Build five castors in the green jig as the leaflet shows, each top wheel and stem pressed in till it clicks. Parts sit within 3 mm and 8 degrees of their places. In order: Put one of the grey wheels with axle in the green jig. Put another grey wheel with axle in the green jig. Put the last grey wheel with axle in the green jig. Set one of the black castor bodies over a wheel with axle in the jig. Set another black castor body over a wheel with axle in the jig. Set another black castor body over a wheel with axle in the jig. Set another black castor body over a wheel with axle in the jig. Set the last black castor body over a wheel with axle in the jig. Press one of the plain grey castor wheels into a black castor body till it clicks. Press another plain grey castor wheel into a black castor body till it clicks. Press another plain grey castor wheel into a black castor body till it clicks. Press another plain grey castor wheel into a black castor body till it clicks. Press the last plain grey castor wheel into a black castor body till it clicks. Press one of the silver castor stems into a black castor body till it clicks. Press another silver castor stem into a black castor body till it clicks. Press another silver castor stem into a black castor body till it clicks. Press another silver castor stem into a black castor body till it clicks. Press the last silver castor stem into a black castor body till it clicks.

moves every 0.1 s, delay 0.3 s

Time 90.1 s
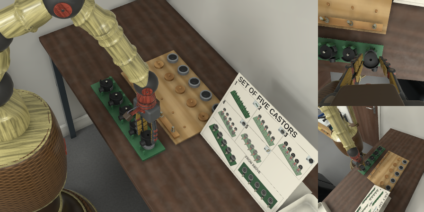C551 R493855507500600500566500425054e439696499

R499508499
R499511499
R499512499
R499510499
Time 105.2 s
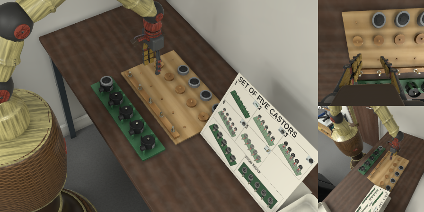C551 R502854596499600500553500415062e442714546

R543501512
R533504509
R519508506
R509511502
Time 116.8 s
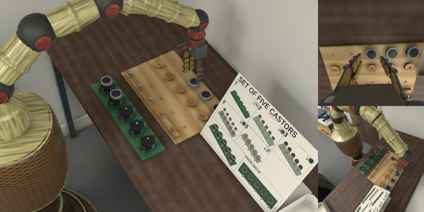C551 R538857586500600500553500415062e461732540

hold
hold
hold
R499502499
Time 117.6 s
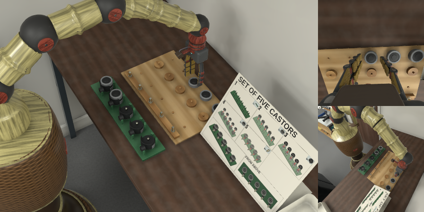C551 R539863586501600500553500415062e462737541

R499500498
hold
R499497498501500500460
R499498499501500500460
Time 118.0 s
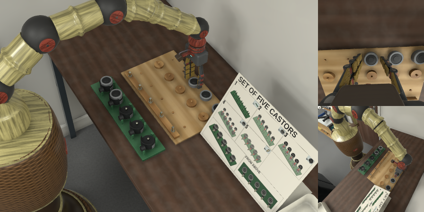C551 R539866586501600500553500415062e463738541

R499498499500500500460
hold
hold
R499498499500500500460
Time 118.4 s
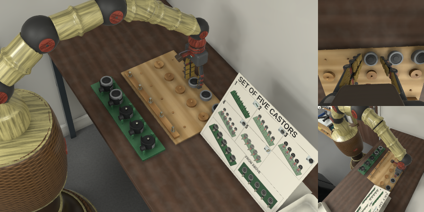C551 R539866586501600501553501415062e463738541

R499498499500500500460
R499498499500500500490
R499498499500500500490
R499498498500500500490
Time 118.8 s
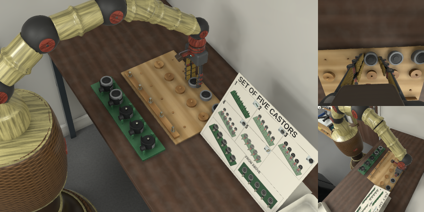C551 R539866586501600500553500415048e463738541

hold
hold
hold
hold
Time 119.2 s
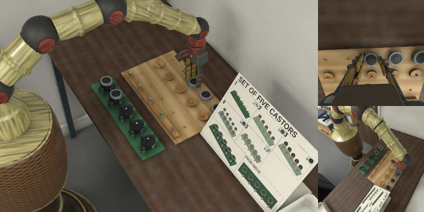C551 R539866586501600500553500415047e463738541

hold
R499492499
R498485499
R494472497
R487465492
R473469482
R458480473
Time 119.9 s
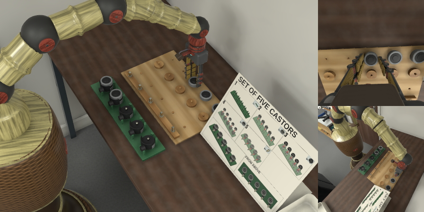C551 R539864586501600500553500415047e462736541

R449490468
R448492468
R448494468
R449494468
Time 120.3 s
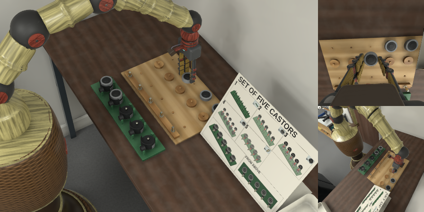C551 R527853578501600501553500415047e452717535

R449494467
R448493467
R448493467
R448493468
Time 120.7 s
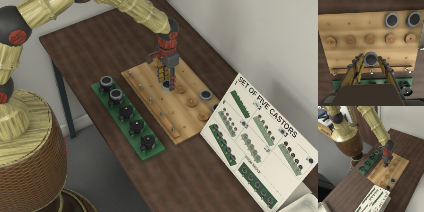C551 R506851566501600501553500415047e441704528

R450494469
R453495470
R462499475
R472504482
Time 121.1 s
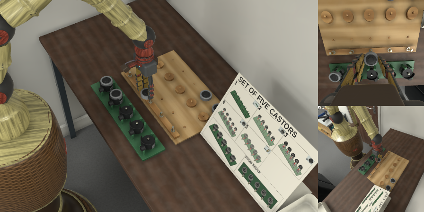C551 R485849553501600501553500415047e429694521

R484509490
R493511495
R498508498500500501500
hold
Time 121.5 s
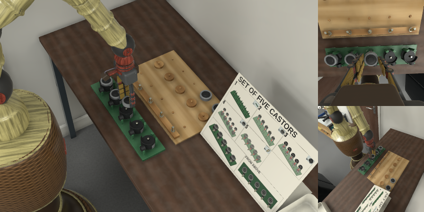C551 R471850544501600500553500415047e424691518

R499499499
hold
hold
hold
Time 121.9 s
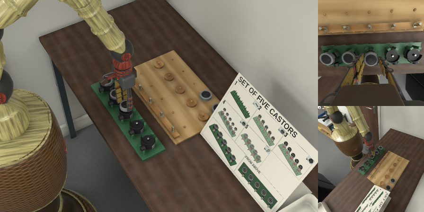C551 R471853543500600500553500415047e426692519

R500501499
R500504499
R500505499
R499504499500500499500
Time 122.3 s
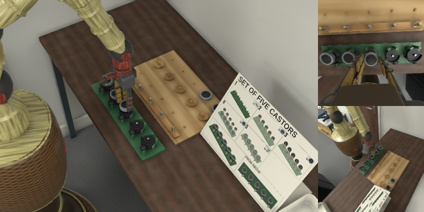C551 R470853543500600500553500415047e426693519

R499502499
R498501498
R499502498
R499503499
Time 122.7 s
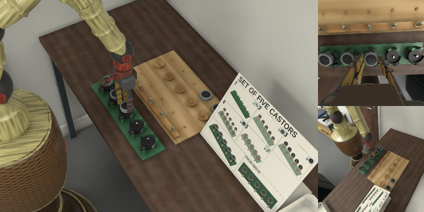C551 R471855543500600500553500415047e427694519

R500505499
R500506500
R500506499
R500508499
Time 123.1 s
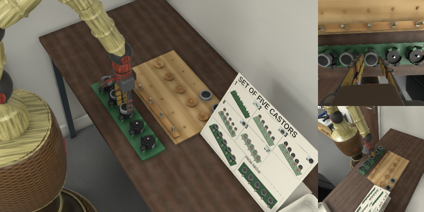C551 R470857543500600500553500415047e428695520

R500509499
hold
hold
R499505499
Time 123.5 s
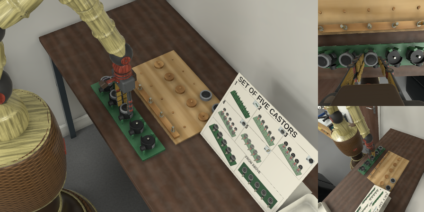C551 R470858544501600500553500415047e429696520

R499502499
R499498499
R499496499
R499495498
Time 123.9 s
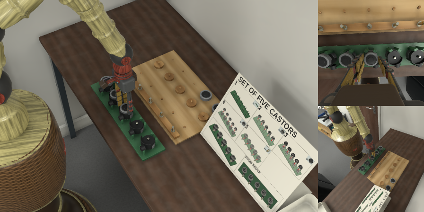C551 R470858544500600500553500415047e429696520

hold
hold
R499498499
hold
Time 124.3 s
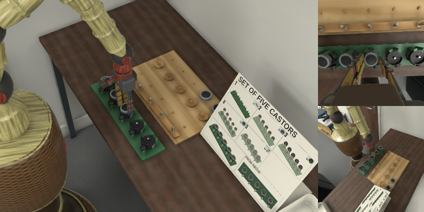C551 R471857544500600500553500415047e428695520

hold
hold
R499500499
R499502499500500500510
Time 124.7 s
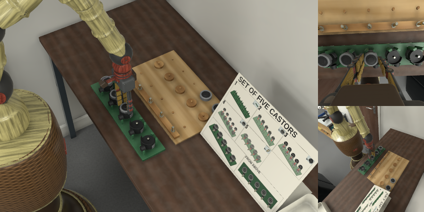C551 R470857544501600500553500415047e428695520

hold
hold
hold
hold
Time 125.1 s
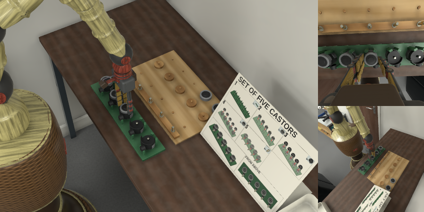C551 R470858544500600500553500415047e428695520

R500499499
R500499499
hold
hold
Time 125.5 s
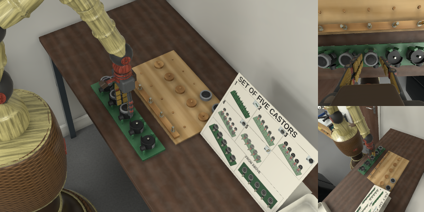C551 R471858544500600500553500415058e429696520

hold
R500493499500500500504
R503488500
R514485503
R526487507
R540493512
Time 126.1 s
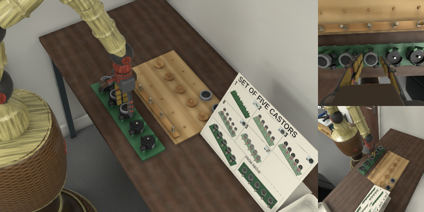C551 R471856544500600500553500415058e428694520

R549498515
R554501515
R554500515501500499500
R553500515
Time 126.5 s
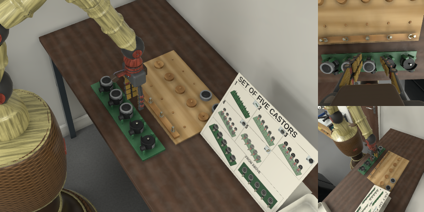C551 R485853548500600500553500415062e434697521

R553499515
R554500515
R554500515
R553500516
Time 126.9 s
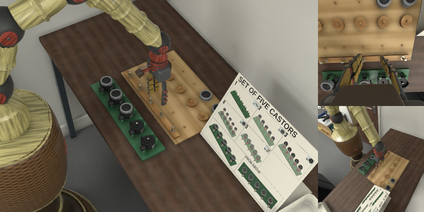C551 R505854554500600500553500415062e442704523

R553500516
R552500515
R550500514
R542501512
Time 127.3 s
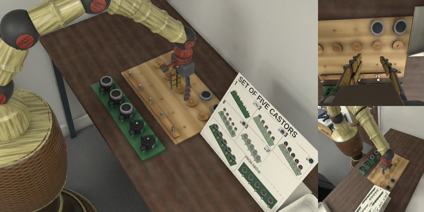C551 R530854562500600500553500415062e456718528

R532504509
R519508505
R509511502
R502512500
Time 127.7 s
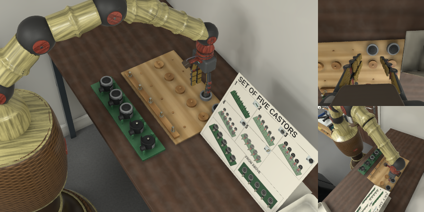C551 R548856568499600500553500415062e465732530

R500510499
R500505499
hold
R499498499
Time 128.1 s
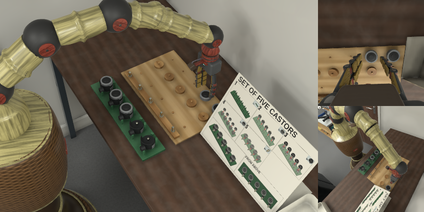C551 R550860568500600500553500415062e467736531

hold
hold
hold
R499502498
